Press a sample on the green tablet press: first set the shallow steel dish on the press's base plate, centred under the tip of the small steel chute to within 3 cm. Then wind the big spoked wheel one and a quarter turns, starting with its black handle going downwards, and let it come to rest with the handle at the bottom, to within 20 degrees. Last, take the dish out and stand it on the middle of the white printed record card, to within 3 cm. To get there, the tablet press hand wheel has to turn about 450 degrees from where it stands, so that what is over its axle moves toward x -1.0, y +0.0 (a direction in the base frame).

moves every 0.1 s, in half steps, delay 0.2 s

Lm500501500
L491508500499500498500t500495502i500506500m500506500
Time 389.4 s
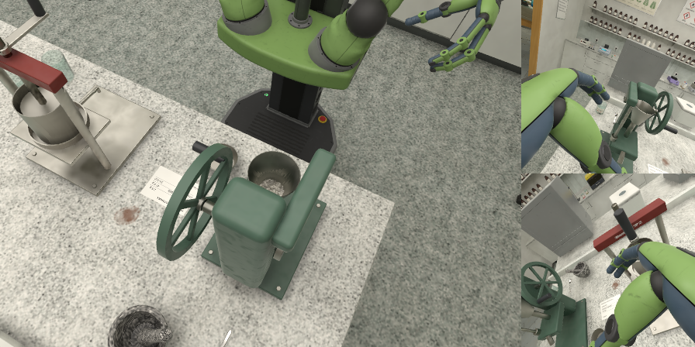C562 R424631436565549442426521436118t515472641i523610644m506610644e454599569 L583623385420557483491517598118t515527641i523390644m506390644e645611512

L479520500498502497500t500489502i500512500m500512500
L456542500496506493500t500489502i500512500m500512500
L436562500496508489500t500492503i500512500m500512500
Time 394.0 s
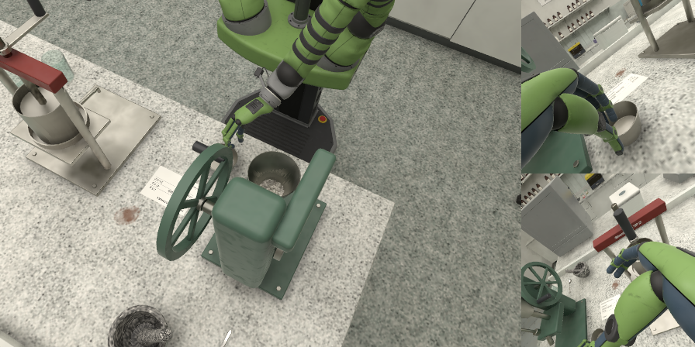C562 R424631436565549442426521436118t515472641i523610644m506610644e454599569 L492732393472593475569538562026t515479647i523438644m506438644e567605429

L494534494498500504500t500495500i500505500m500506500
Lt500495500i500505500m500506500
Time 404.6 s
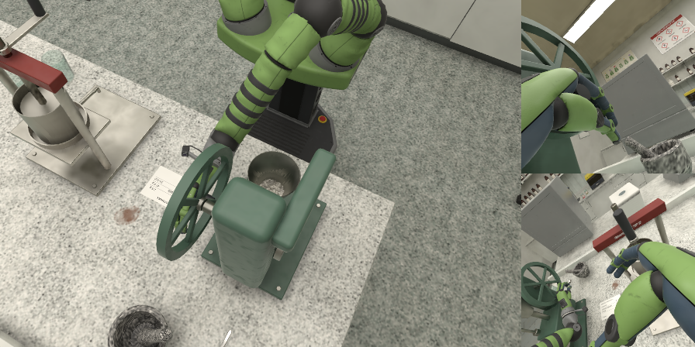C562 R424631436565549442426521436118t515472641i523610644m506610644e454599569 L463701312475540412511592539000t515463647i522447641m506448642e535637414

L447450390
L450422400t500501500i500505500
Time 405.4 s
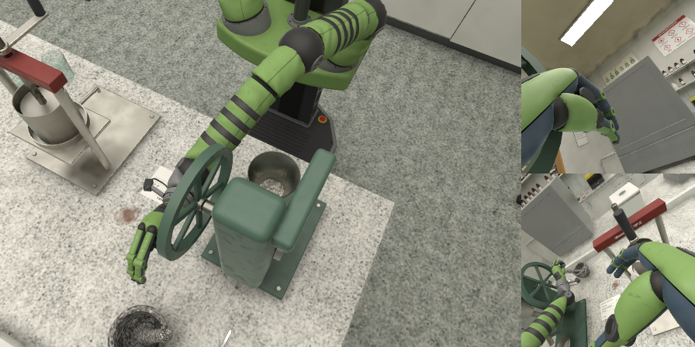C562 R424631436565549442426521436118t515472641i523610644m506610644e454599570 L449678285476538411511593536000t514463647i522453641m505454641e531651409

L520380535t500508499i501495503m500495502
L527394547t500509498
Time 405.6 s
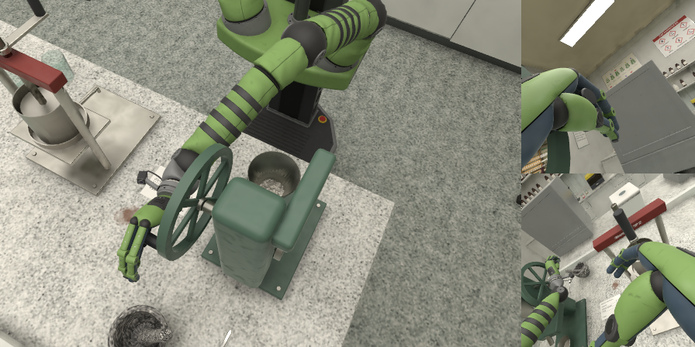C562 R424631436565549442426521436118t515472641i523610644m506610644e454599570 L449668285476538411511592537000t514463647i522454641m506455642e532646410

L529412555t500508498i501495502
L532430560
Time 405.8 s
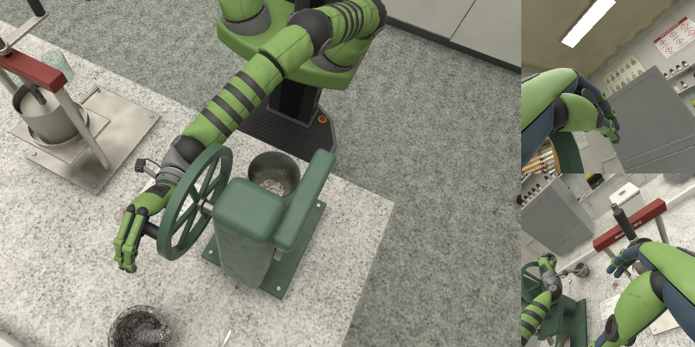C562 R424631436565549442426521436118t515472641i523610644m506610644e454599570 L451659288476538411511592537005t514471646i523450643m506451643e535639413

L532452569t501501499
L533470575t501499499
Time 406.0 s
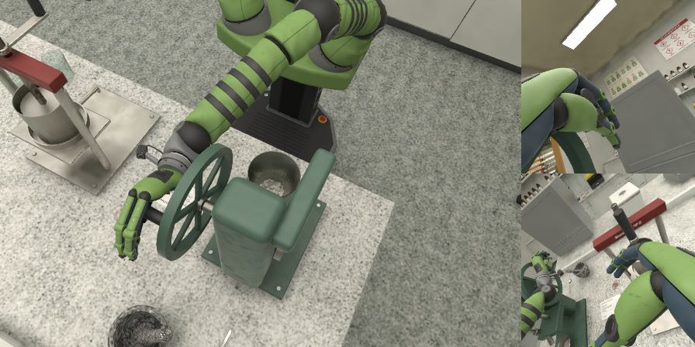C562 R424631436565549442426521436118t515472641i523610644m506610644e454599570 L453654293475538411511592537008t515472646i523449644m506449644e538633415

L535486582
L534490584t500498499
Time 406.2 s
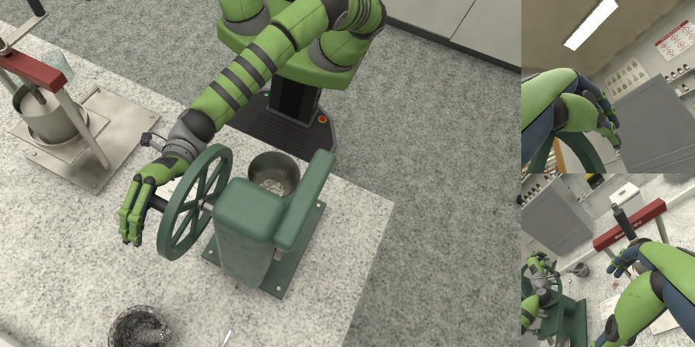C562 R424631436565549442426521436118t515472641i523610644m506610644e454599570 L455651298475538411510592537008t516472646i523449644m506449644e541626419

L537494582t499499499
L540492583t499500499i500501500
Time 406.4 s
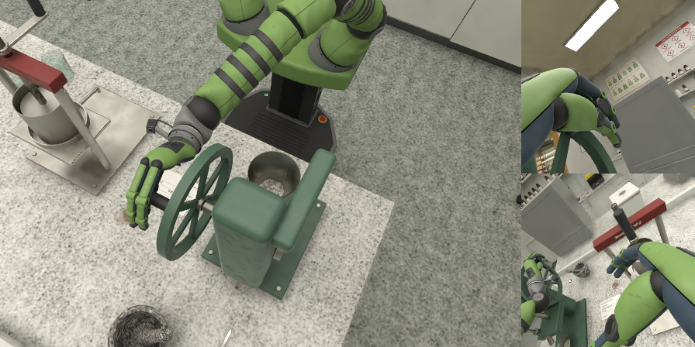C562 R424631437565549442426521436118t515472641i523610644m506610644e454599570 L458649305475538411510592537005t516469646i523448644m506449644e545621422

L548502592i498508498
L555516605t499502500i497513496m500506497
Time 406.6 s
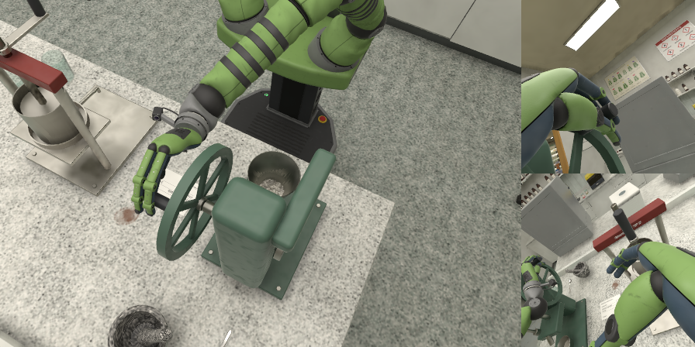C562 R424631436565549442426521436118t515472641i523610644m506610644e454599569 L460648310476540411510592538011t515467646i525439647m506444646e548616425

L559550604i496517495m500509496
L556588595i496521493m500513494
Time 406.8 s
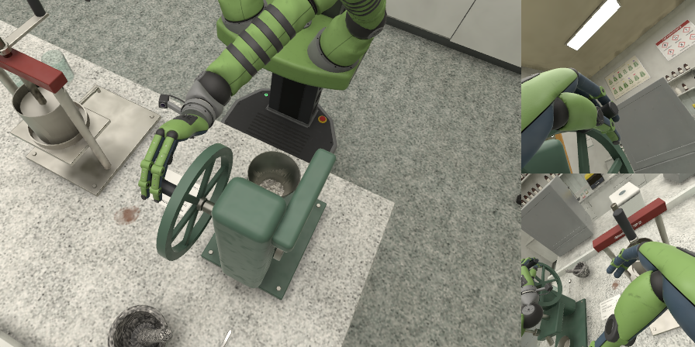C562 R424631436565549442426521436118t515472641i523610644m506610644e454599570 L464645318476539411510592538014t515466646i526435647m506440647e553610429

L548624572t500501500i495524493m500514494
L537638548i496523493m500509496
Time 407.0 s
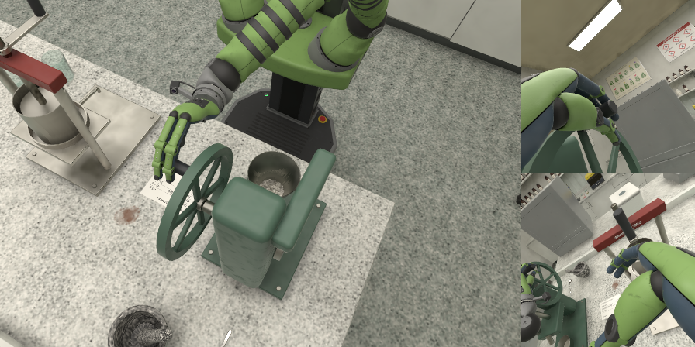C562 R424631437565549442426521436118t515472641i523610644m506610644e454599570 L469649326475540412510592539010t515468646i525439646m506446644e557607432

L524648523i497516495m500499501
L513654499m500496502
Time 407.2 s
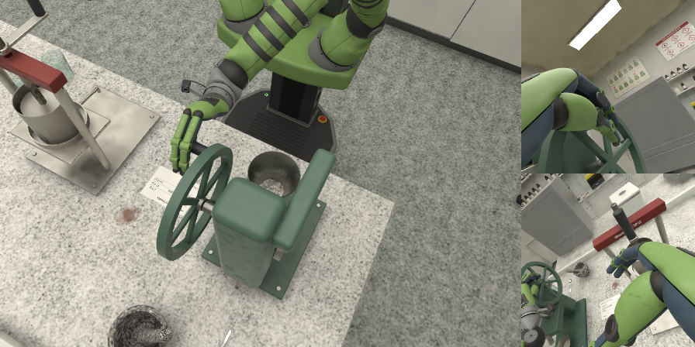C562 R424631437565549442426521436118t515472641i523610644m506610644e454599569 L472657332475540412510592539001t515468646i522451642m506454641e557607433

L502650483i499506498m500495503
L494644469i500503499
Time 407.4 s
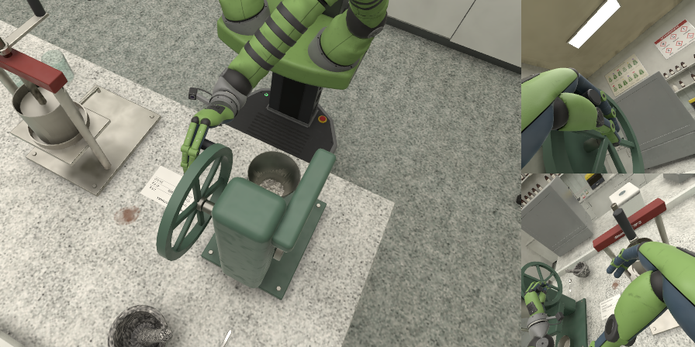C562 R424631436565549442426521436118t515472641i523610644m506610644e454599569 L473669332475541412510591540000t515469646i521457641m506452642e554610430

L482638453i500502500
L474628434i500500499
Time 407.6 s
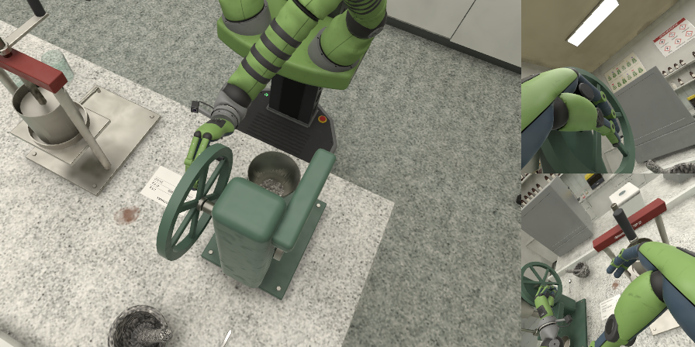C562 R424631436565549442426521436118t515472641i523610644m506610644e454599569 L472679331476541412510591540001t515470646i522457641m506449644e549615426

L463612411i500499500
L455596397i501496501
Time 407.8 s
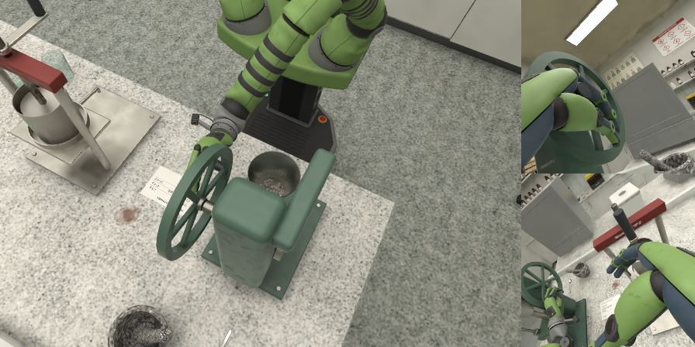C562 R424631437565549442426521436118t515472641i523610644m506610644e454599569 L470688327475540412510592539002t515469646i522457642m506449644e543622422

L454570395i501494502
L456546401
